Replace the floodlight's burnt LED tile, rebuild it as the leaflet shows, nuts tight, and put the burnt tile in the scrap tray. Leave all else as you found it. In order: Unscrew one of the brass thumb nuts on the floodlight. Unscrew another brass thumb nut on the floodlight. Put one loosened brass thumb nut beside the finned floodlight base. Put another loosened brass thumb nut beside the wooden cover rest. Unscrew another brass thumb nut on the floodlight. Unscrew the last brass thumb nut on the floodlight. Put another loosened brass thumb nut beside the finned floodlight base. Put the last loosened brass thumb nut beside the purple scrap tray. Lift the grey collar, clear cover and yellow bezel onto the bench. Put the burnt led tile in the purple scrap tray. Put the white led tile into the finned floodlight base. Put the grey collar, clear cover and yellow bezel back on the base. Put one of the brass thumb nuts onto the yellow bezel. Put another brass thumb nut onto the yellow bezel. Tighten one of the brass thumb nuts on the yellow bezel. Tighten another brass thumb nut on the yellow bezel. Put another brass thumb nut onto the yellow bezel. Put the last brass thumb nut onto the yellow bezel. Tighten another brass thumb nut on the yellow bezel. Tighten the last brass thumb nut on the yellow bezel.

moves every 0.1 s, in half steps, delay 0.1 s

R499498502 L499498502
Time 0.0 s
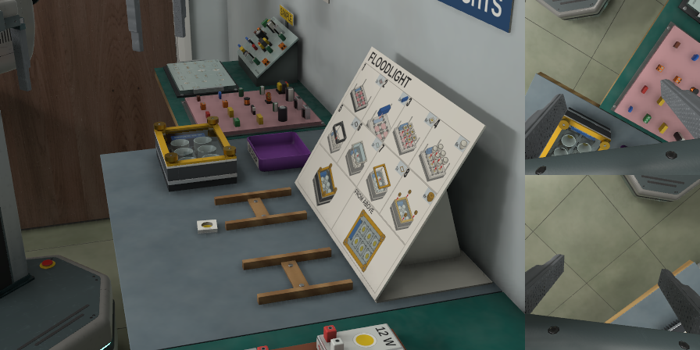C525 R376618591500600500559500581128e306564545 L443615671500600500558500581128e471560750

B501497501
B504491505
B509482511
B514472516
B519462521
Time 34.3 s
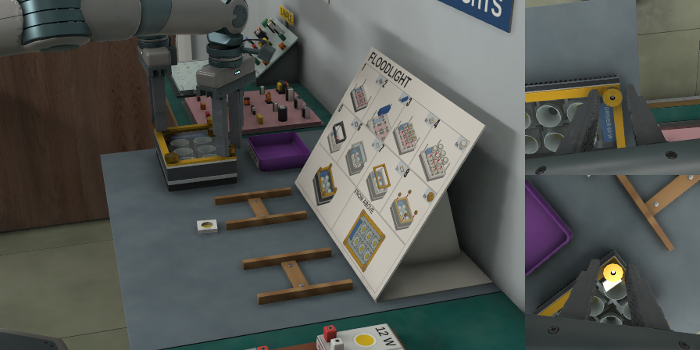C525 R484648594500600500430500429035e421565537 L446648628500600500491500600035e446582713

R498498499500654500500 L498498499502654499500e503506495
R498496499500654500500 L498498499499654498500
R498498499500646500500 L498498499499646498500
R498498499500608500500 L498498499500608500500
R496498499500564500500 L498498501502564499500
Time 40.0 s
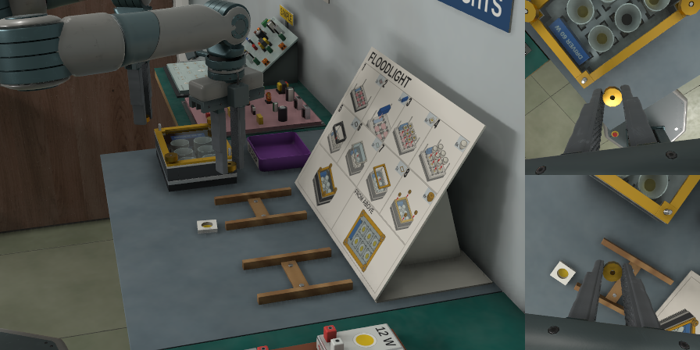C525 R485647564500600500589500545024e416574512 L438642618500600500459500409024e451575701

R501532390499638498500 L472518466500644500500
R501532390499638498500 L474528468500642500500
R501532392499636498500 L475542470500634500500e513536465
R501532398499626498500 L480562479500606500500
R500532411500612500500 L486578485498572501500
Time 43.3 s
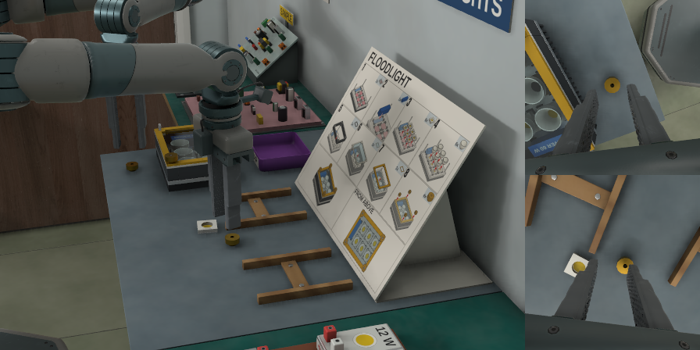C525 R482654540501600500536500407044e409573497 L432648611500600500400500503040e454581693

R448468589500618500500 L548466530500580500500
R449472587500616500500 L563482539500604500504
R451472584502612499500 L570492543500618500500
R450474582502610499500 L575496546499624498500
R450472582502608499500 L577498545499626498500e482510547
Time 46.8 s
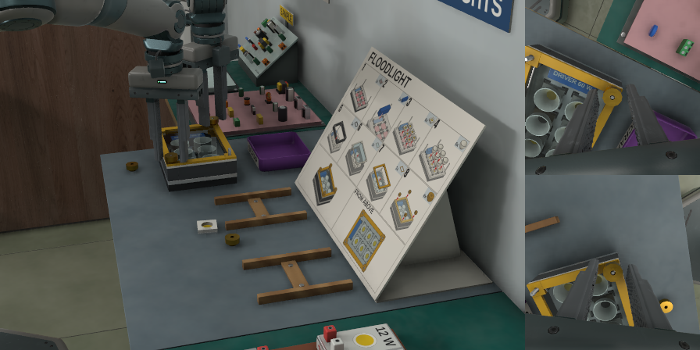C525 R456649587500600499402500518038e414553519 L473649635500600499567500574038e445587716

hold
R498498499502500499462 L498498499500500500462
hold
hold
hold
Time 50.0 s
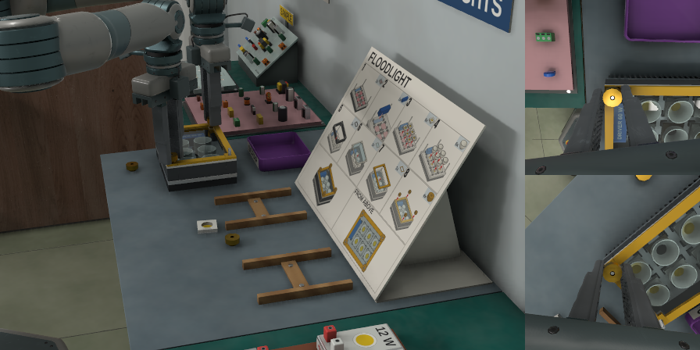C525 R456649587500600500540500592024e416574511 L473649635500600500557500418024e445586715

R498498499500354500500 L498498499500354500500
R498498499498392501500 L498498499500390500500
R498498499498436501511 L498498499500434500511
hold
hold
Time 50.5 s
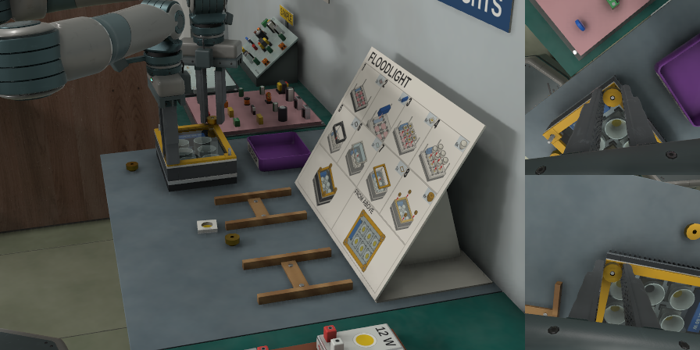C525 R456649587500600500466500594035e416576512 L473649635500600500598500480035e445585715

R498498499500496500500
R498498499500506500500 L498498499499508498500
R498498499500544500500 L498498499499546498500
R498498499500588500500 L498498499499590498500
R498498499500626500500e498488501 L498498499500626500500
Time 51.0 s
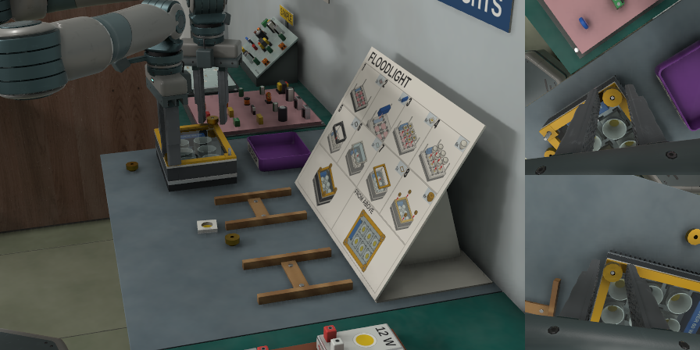C525 R456649587500600500473500596035e416576512 L473649635500600500596500472035e445586716

R498498499501644498500 L498498499500644500500e501502498
R498498499501650498500 L498496499500650500500
R498496501499652498500 L498496499500652500500
R498498499500654500500 L498496499501652498500
R498498501500654500500 L498498499501654498500e501502498
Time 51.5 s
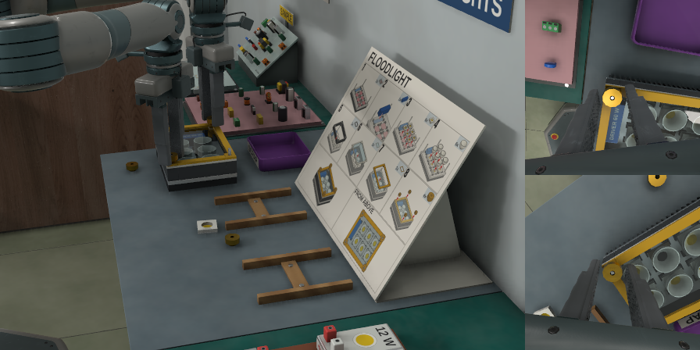C525 R456649587500600500562500579035e416572512 L473649635500600500534500406035e445586716

R498498499502654499500 L498498499499654498500
R498498499502654499500e499482504 L498498499500654500500
R496498499502654499500 L496498499500654500500
R498498499500654500500 L498498499500654500500
R498498499500654500500 L498498499500654500500e503502497
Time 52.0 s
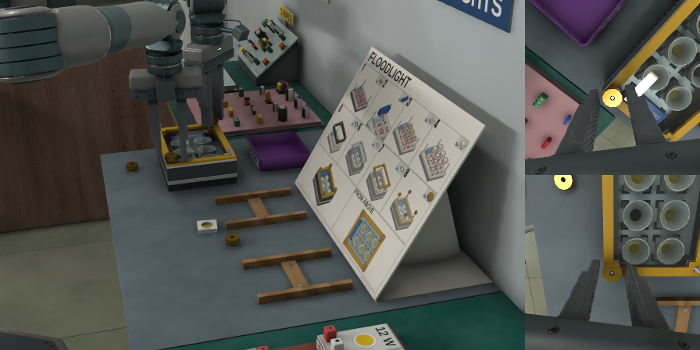C525 R456649587500600500599500489035e416569513 L473649635500600500439500421035e445586716

R498498499499654498500 L498498499500654500500
R498496499499654498500 L498496499500654500500
R496498499499654498500 L498496499499654498500
R498498499502654499500 L498496499499654498500e503500497
R498498499502654499500 L498498501499654498500
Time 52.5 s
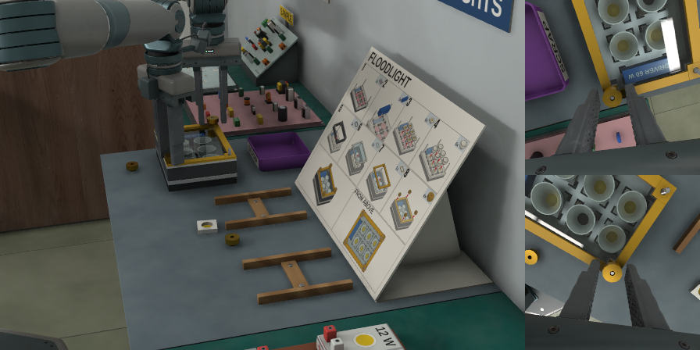C525 R456649587500600500543500410035e415565514 L473649635500600499401500511035e445587716

R498498499500654500500e496472509 L498498499502654499500
R498498499500654500500 L498498499502654499500
R498498499500654500500 L498498499502654499500
R498498499499654498500 L498498499500654500500e501500498
R498498499500654500500 L498498499500654500500
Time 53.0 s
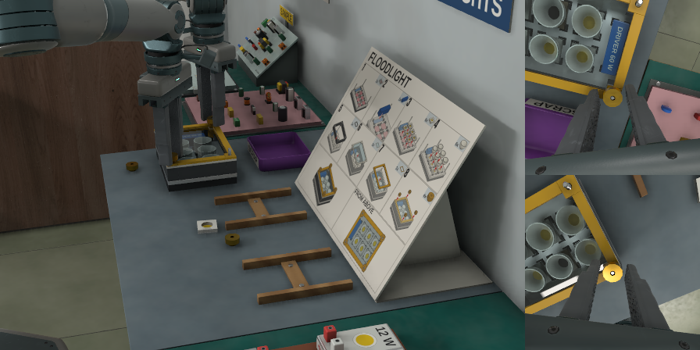C525 R456649587500600500446500416035e415560515 L473649635500600500456500590035e445587715

R498498499500654500500 L498498499500654500500
R498498499500654500500 L498496499499654498500
R498498499500646500500 L498498499499646498500
R498496499500608500500 L498498499499608498500
R498498499500564500500 L496498501502564499500
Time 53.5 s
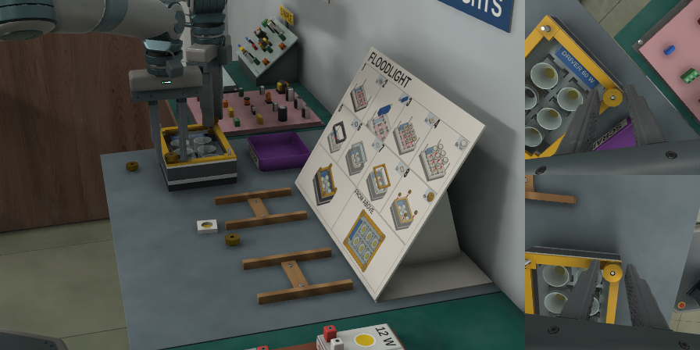C525 R456649587500600500400500499035e414554518 L473649635500600499552500585035e445587716

L498498499
R498498499500510500465 L498498499500510500465
R498498499
hold
L498498499500500500500
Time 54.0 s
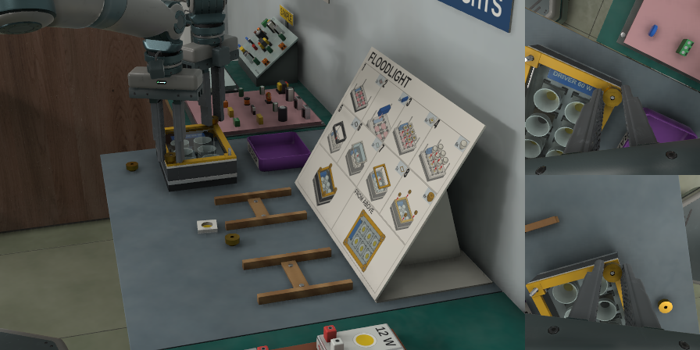C525 R456649587500600500402500519024e414554518 L473649635500600500567500574024e445587716

Le503492497
hold
hold
hold
hold
R498498499499454498500 L498498499500456500500
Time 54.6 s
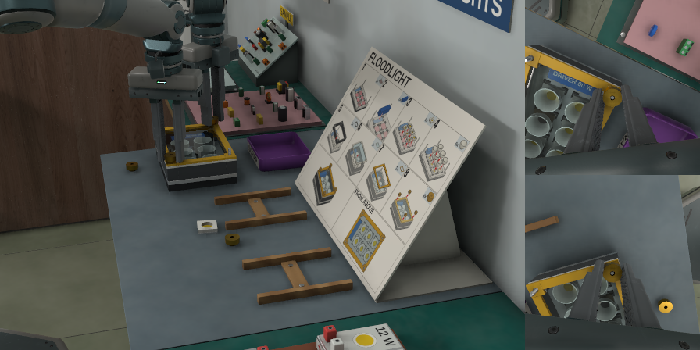C525 R456649587500600500402500519024e414554518 L473649635500600500567500574024e445586716

R498498499500410500500 L498498499500410500500
R498498499500372500500 L498498499500372500500
R498498499500356500500 L498498499500354500500
R498498499500350500500 L498498499500350500500
R498498499500346500500e506532492 L498498499500346500500e501498498
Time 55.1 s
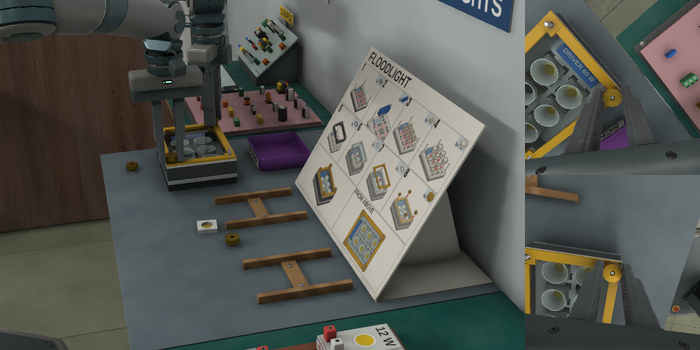C525 R456649587500600500410500457024e415559516 L473649635500600500510500599024e445587715

R498498499500346500500 L498498499498346501500
R498498499500346500500 L498498499498346501500
R498498499500346500500 L498498499498346501500
R498498499500346500500 L498498499498346501500
R498498499500346500500 L498498499498346501500e502498499
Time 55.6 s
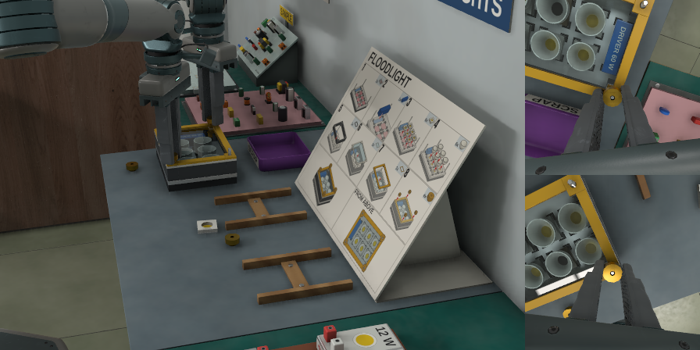C525 R456649587500600500489500401024e415564514 L473649635500600500421500562024e445587715

R498498499500346500500 L498498499500346500500
R498498499500346500500 L498498499500346500500
R498498499500346500500 L498498499500346500500
R498498499500346500500e505520503 L498498499500346500500
R498498499498346501500 L498498499500346500500e503498497
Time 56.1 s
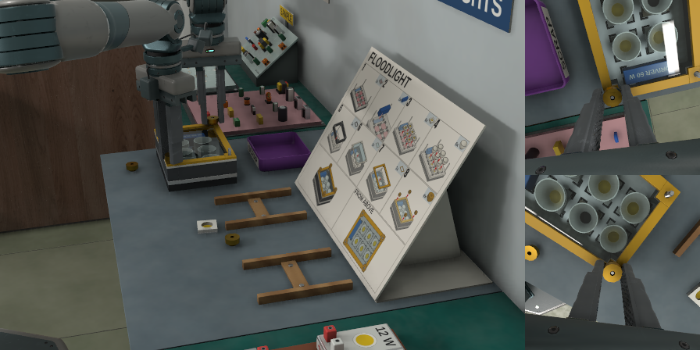C525 R456649587501600500579500438024e416569512 L473649635500600500406500466024e445586715

R498498499498346501500 L498498499500346500500
R498498499498346501500 L498498499500346500500
R498498499498346501500 L498498499500346500500
R498498499500346500500 L498498499500346500500e502500499
R498498499500346500500 L498498499500346500500
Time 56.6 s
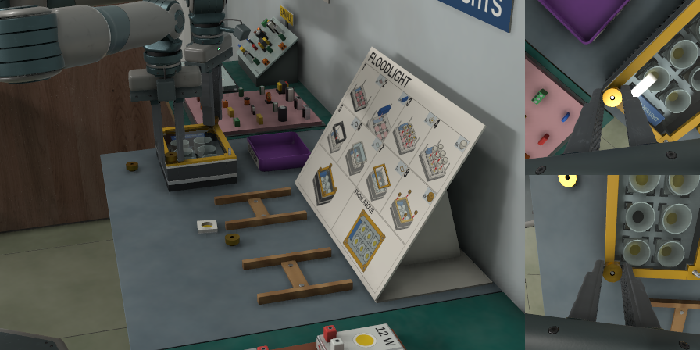C525 R456649587500600500594500534024e416572512 L473649635500600500479500402024e445586715

R498498499500346500500 L498498499500346500500
R498498499500346500500 L498498499498346501500
R498498499498346501500e502516501 L498498499498346501500e499498498
R498498499498346501500 L498498499498346501500
R498498499498354501500 L498498499500352500500
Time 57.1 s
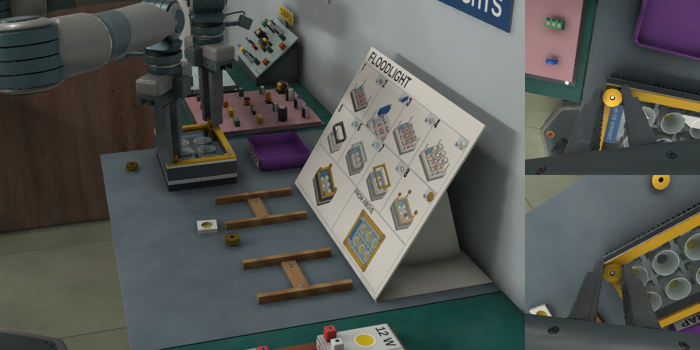C525 R456649587500600500521500598024e416575511 L473648635500600500572500431024e445585715

R498498499498392501500 L498498499500390500500
R498498499498434501512 L498498499500434500511
hold
hold
hold
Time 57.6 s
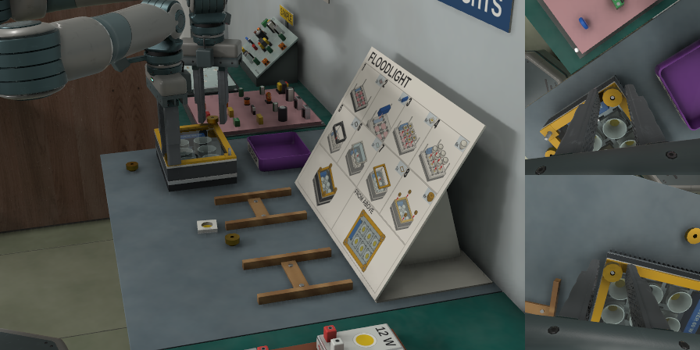C525 R456649587500600500464500593036e416576512 L473649635500600500598500482035e445585716

R498498499500508500500 L498496499500508500500
R498498499500546500500 L498498499500546500500
R498498499502590499500 L498498499499590498500
R498498499501624498500e499488502 L498498499499624498500e504498499
R498498499499642498500 L498498499499642498500
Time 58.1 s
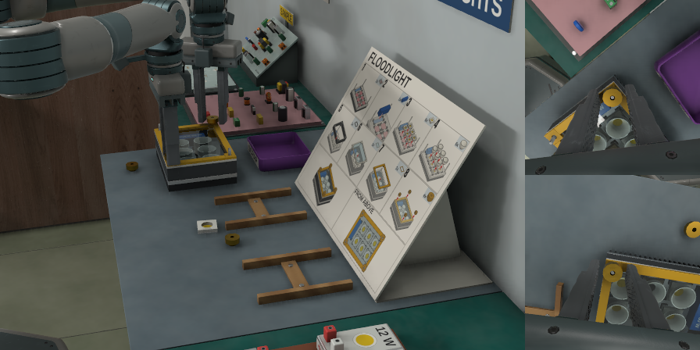C525 R456649587500600500488500599036e416575512 L473649635500600500591500458035e445586716

R498496499500650500500 L498496499502650499500
R498496501500654500500 L498496499502654499500
R498498499502654499500 L498498499502654499500
R498498499502654499500 L498498499500654500500e501502498
R496498499502654499500 L498498501500654500500
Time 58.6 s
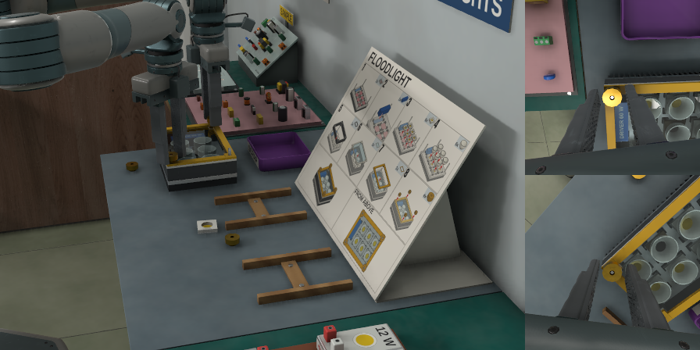C525 R456649587500600500576500565036e416572512 L473648635500600500515500401035e445586715

R498498499500654500500 L498498499500654500500
R498498499500654500500e500482506 L496498501499654498500
R498498499500654500500 L498498499500654500500
R498498499499654498500 L498498499500654500500
R496498499499654498500 L498496499500654500500e501500498
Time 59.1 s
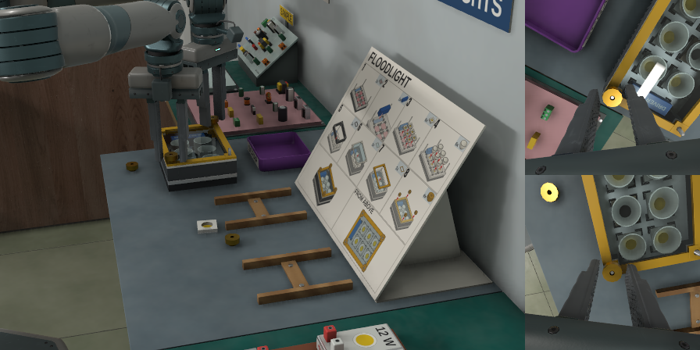C525 R456648587500600500595500469036e416569513 L473649635500600500424500435035e445586715

R498498499499654498500 L498498499500654500500
R498498499500654500500 L498498499500654500500
R498498499502654499500e498478507 L498498499500654500500
R498498499502654499500 L498498499500654500500
R498496499499654498500 L498496499500654500500e501500498
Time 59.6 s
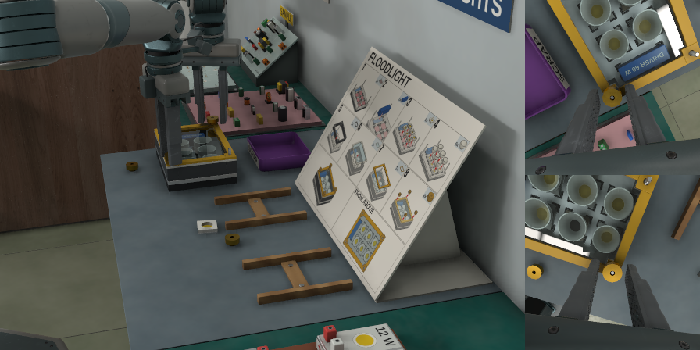C525 R456649587500600500524500403036e415564514 L473649635500600500405500530035e445587715

R498498499500654500500 L498496499499654498500
R498498499500654500500 L498498499499654498500
R498498499500654500500 L498498499499652498500
R498498499500654500500 L498498499502654499500e503500495
R498498499500654500500 L498498499502654499500
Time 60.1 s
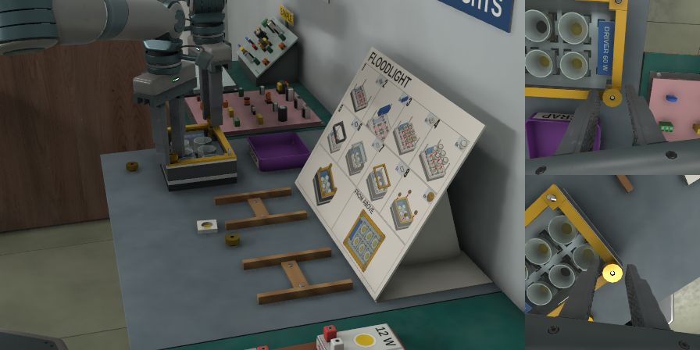C525 R456649587500600500430500428036e415559515 L473648635500600499475501597035e445587716

R498498499499654498500 L498498499502654499500
R498498499499646498500 L498498499500646500500
R498498501500608500500 L498498499500608500500
R498498499500564500500 L498498499500564500500
hold
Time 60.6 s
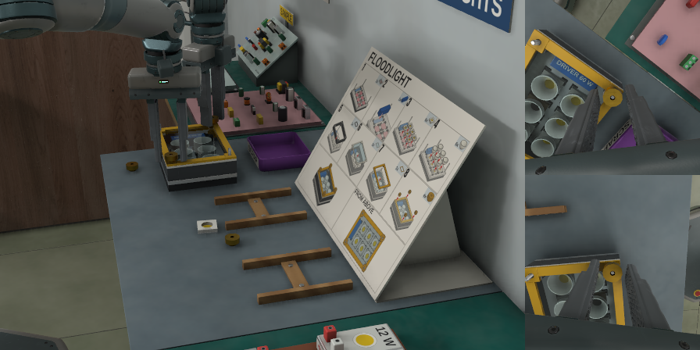C525 R456649587500600500401500511036e414555518 L473648635500600500561500579035e445587715

R498498499500510500464 L498498499500510500465
hold
hold
hold
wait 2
R498498499500454500500e501508498 L496498499500456500500e501494498
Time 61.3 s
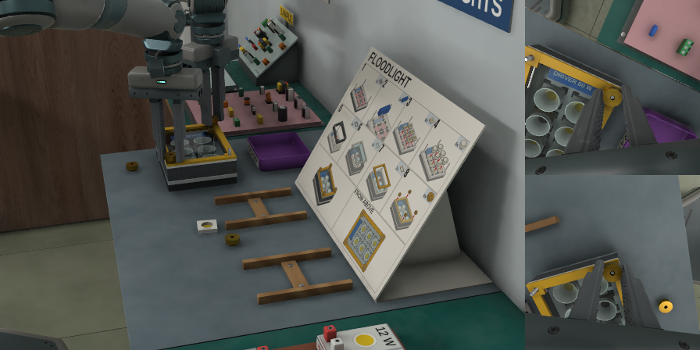C525 R456649587500600500402500519024e414554518 L473649635500600500567500574024e445587715

R498498499500410500500 L496496499500410500500
R498498499500372500500 L496496499500372500500
R498498499500356500500 L496496499500354500500
R498498499500350500500 L496496499500348500500
R498498499500346500500 L496496499500346500500
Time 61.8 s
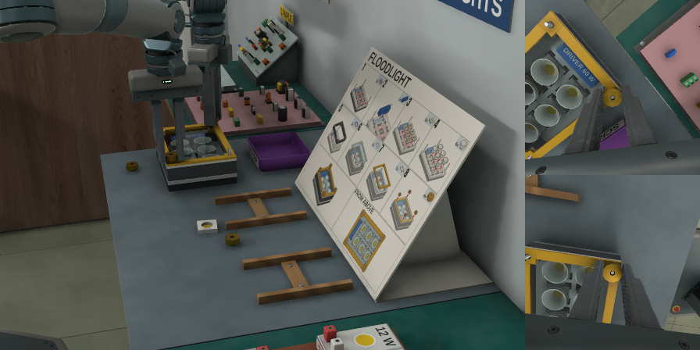C525 R456649587500600500410500457024e414558516 L473649635500600500511500599024e445587716

R498498499500346500500 L496496499500346500500e503498497
R498496499500346500500 L496496499500346500500
R498498499500346500500 L496496499500346500500
R498498499500346500500 L498496499500346500500
R498498499500346500500e503522495 L498496499500346500500e501498496
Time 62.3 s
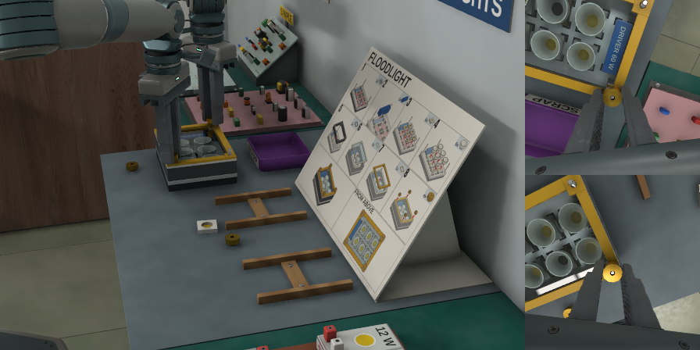C525 R456649587501600500489500401024e415564513 L473648635501600500421500562024e445586716

R498498499500346500500 L498496499498346501500
R498496499498346501500 L498496499498346501500
R498496499498346501500 L498496499498346501500
R498496499498346501500 L498496499500346500500e503498497
R498498499500346500500 L498496499500346500500
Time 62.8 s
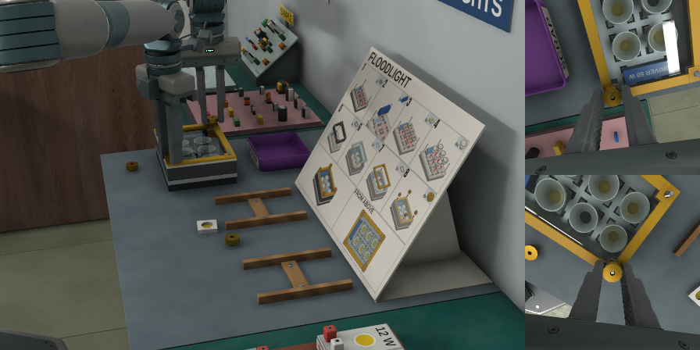C525 R456648587500600500579500438024e416568513 L473648635500600500406500466024e445586716

R498498499500346500500 L498496499500346500500
R498498499500346500500 L498496499500346500500e503498497
R498498499500346500500 L498496499498346501500
R498498499500346500500 L498496499498346501500
R498498499500346500500e502518501 L498496499498346501500e501498498
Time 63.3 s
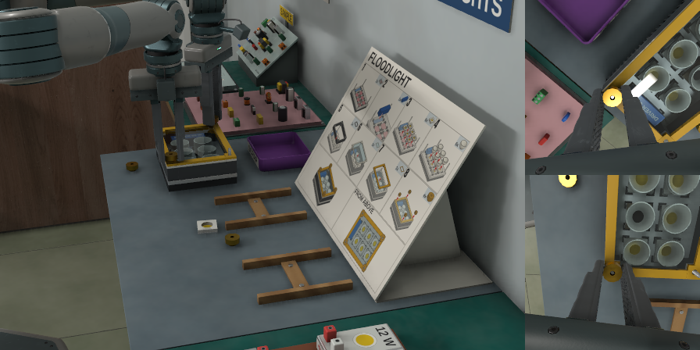C525 R456648587500600500594500534024e416572512 L473648635500600500479500402024e445586716

R498498499500346500500 L498496499500346500500
R498496499498346501500 L498496499500346500500
R498496499498346501500 L498496499500344500500
R498498499500346500500 L498498499500344500500e500498500
R498498499500354500500 L498498499500352500500
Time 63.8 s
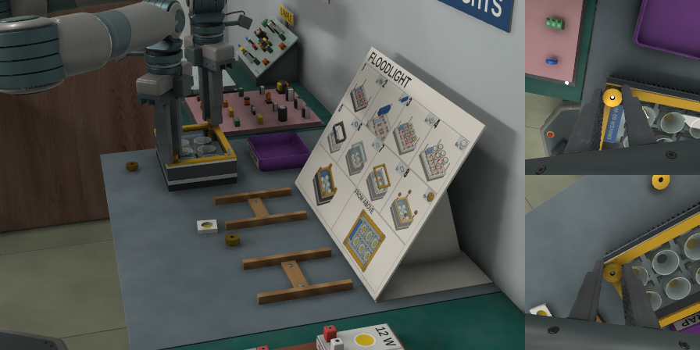C525 R456648587500600500521500598024e416575511 L473648635500600500572500431024e445586715

R498498499500390500500 L498498499500392500500
R498498499500434500512 L498498499500436500511
hold
hold
hold
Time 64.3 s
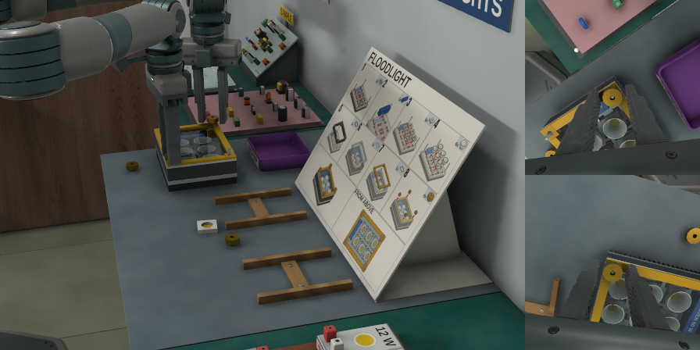C525 R456648587500600500464500593036e416576511 L473648635500600500598500481035e445585715

R496498499499508498500 L498496499500506500500
R496498499499546498500 L498496499500544500500
R498498499500590500500 L498496499500588500500
R498498499500626500500e499486504 L498498499500626500500
R498498499500644500500 L498498501500644500500e501502498
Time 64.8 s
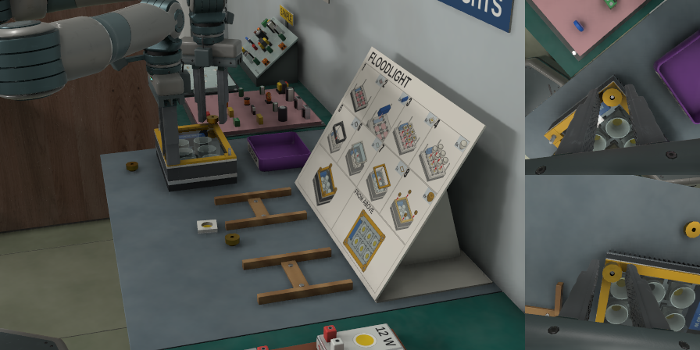C525 R456648587500600500488500599036e416575511 L473648635500600500591500458035e445586715

R498496499500650500500 L498498501499650498500
R498496501500652500500 L498496499499652498500
R498498499500652500500 L496498499499654498500
R498498499500654500500 L498498499500654500500e502500493
R498498499501654498500 L498498499500654500500
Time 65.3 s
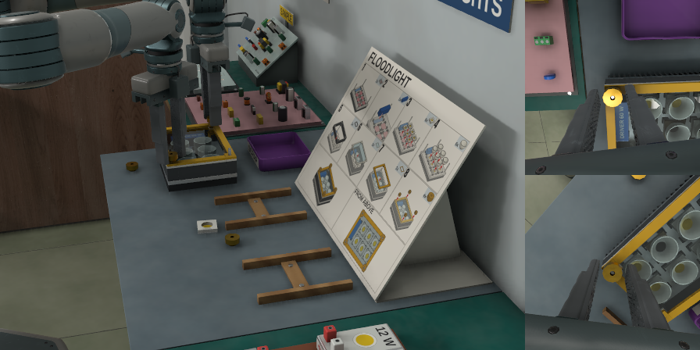C525 R456648587500600500576500565036e416572512 L473648635500600500515500401035e445586716

R498498499501654498500 L498496499500654500500
R498498499501654498500 L498498499499654498500
R498498499500654500500 L498498499499654498500
R498498499500654500500 L498498499499654498500e501502498
R498498501500654500500 L498498499502654499500
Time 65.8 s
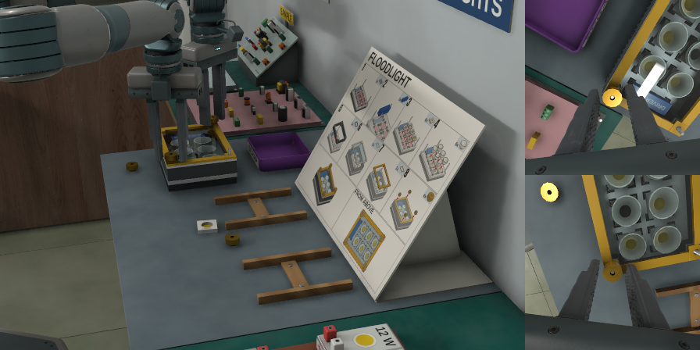C525 R456648587500600500595500469036e416569513 L473648635500600499424500435035e445586716

R498498499500654500500e497476505 L498498499502654499500
R498498499502654499500 L498498499502654499500
R498498499499654498500 L498496499500654500500
R498498499499654498500 L498496499500654500500e501500498
R498496499499654498500 L498496499500654500500
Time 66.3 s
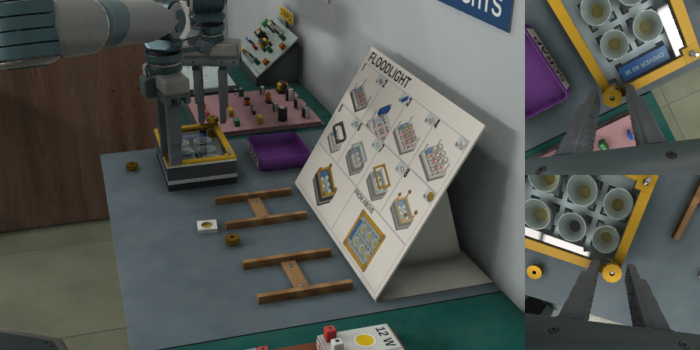C525 R456648587500600500524500403036e415564514 L473648635500600500405500530035e445586715

R498498499500654500500 L498498499500654500500
R498498499502654499500 L498498499500654500500
R498498499502654499500 L498498499500654500500e501500498
R498498499500654500500 L498498499500654500500
R496498499500654500500e495468514 L498498499499654498500
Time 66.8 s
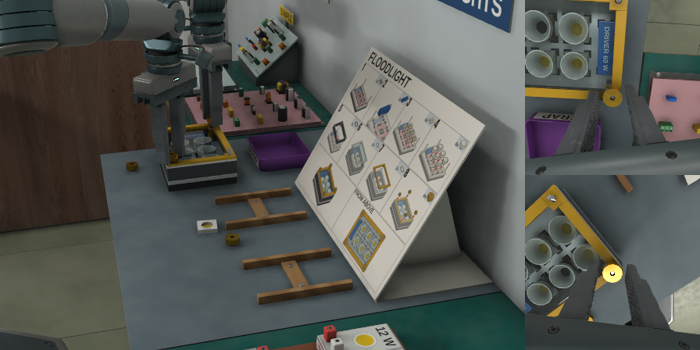C525 R456648587500600500430500428036e415560515 L473648635500600500476500597035e445586715

R498498499500654500500 L498498499499654498500
R498496499499646498500 L498498499499646498500
R498498499500608500500 L498498499502608499500
R498498499500564500500 L498498499502564499500
L498498499
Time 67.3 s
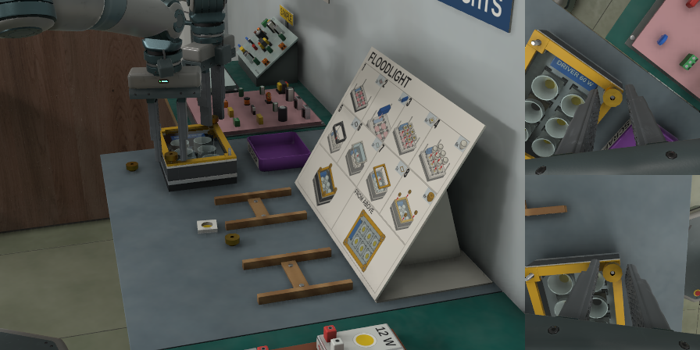C525 R456648587500600500401500511036e414554517 L473648635500600500562500579035e445587715

R498498499500510500464 L498498499500510500465
hold
hold
hold
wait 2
R498498499500456500500 L496496499500454500500
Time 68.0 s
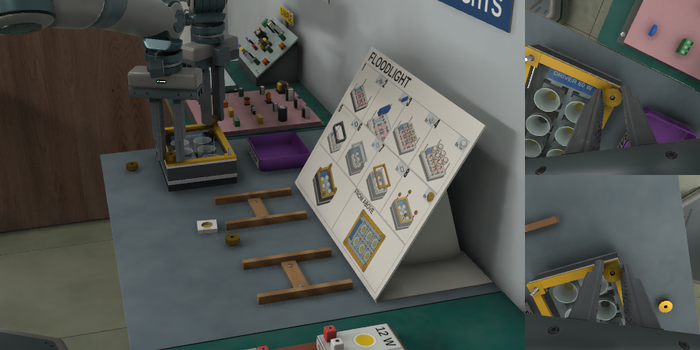C525 R456648587500600500402500518024e414554518 L473648635500600500567500574024e445587715

R498498499500410500500 L496496499500410500500e502496499
R498498499500372500500 L496496499500372500500
R498498499500354500500 L496496499500356500500
R498498499500348500500 L496496499500348500500
R498496499500346500500 L496496499500346500500e503498497
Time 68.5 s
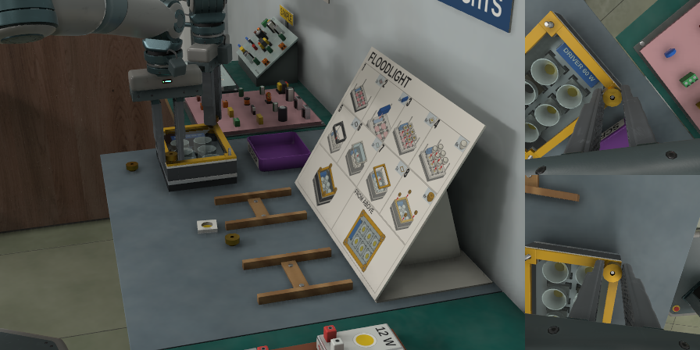C525 R456648587500600500410500456024e415559515 L473648635500600500511500599024e445587715

R498496499500346500500 L496496499500346500500
R498496499500348500500 L496496499500346500500
R498496499500346500500 L496496499498344501500
R498496499500346500500 L496496499498344501500e503498497
R498496499500346500500 L498496499498346501500
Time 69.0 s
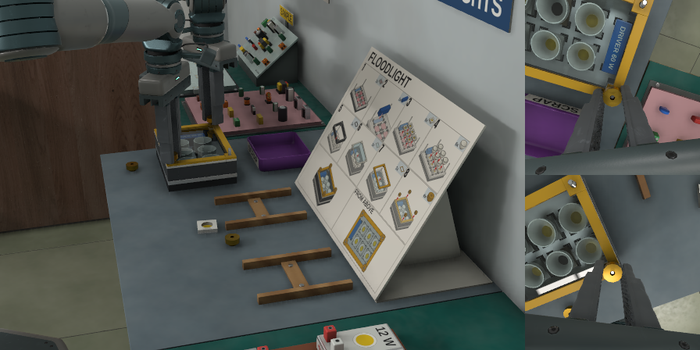C525 R456648587500600500489500401024e415565513 L473648635500600500421500562024e445586716

R498496499500346500500 L497496497500346500500
R498496499500346500500e504522501 L497496497500346500500
R498496499500346500500 L497496497500346500500e503498497
R498496499500346500500 L498496499498346501500
R498496501500346500500 L498496499498346501500
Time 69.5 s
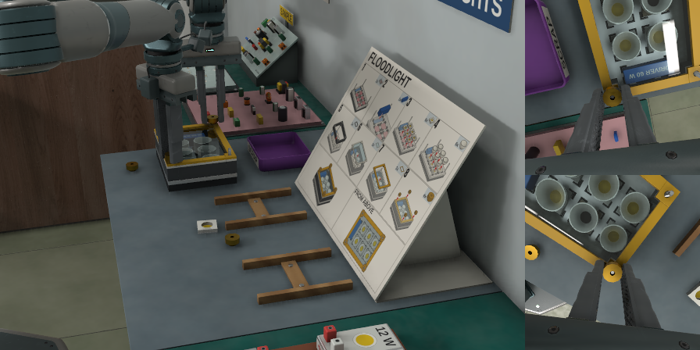C525 R456648587500600500579500438024e416568512 L473648636500600500406500466024e445586715

R498496501500346500500 L498496499500346500500
R498496501500346500500e502518501 L498496499500346500500e501498496
R498496499500346500500 L498496499500346500500
R498496499500346500500 L498496499500346500500
R498496499500346500500 L498496499500346500500
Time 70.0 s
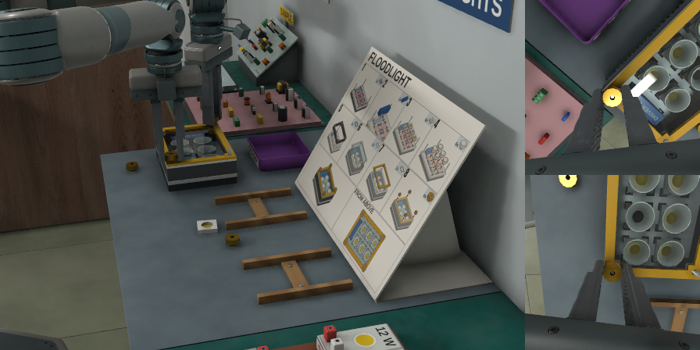C525 R456648587500600500594500534024e416572512 L473648635500600500479500402024e445586715

R498496499500346500500 L498496499500346500500e500498500
R498496499500346500500 L498496499500346500500
R498496499500346500500 L498496499500346500500
R498496499499346498500 L498496499500346500500
R498496499500354500500e502514501 L498496499500352500500e501498498
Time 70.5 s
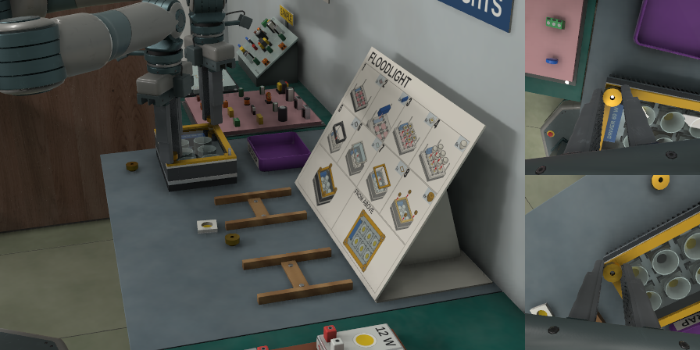C525 R456648587500600500521500598024e416575511 L473648635500600500572500431024e445585715

R498498499500392500500 L498498501500390500500
R498498499500434500511 L498498501500434500511
hold
hold
L498498499
